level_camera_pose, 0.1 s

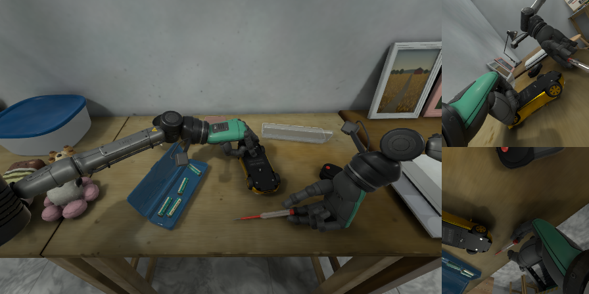R 141 379 222, -92 39 -6, 39 91 -10, 23, tips 15 28 124, 24 66 125, 6 67 126, -10 40 66, -21 39 59. L 75 367 381, 59 80 6, -80 60 -5, 0, tips 21 -44 80, 17 -51 125, 6 -44 74, -10 -40 66, -22 -39 60. Base. Head 5 25. Camera 417, -2 67 75, 100 2 0
R535595306408539494539591490023t500500500i500500500m500500500r500500500l500500500 L519592345559580506420560495000t500500500i500500500m500500500r500500500l500500500 B500500500 E500500

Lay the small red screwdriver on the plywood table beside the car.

R537595306408538494538592490028m501511501r500500499 L519592345559580506420559495000t500501500i500498500l500500501 E499500
